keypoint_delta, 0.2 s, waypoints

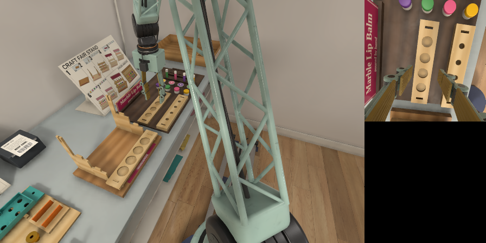R -144 554 757, 0 100 -2, 92 -1 -39, 71. Base. Head -38 44. Camera 1443, 0 70 72, 100 0 0

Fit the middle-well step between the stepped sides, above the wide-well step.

R498511505500499506500501506 B500500500
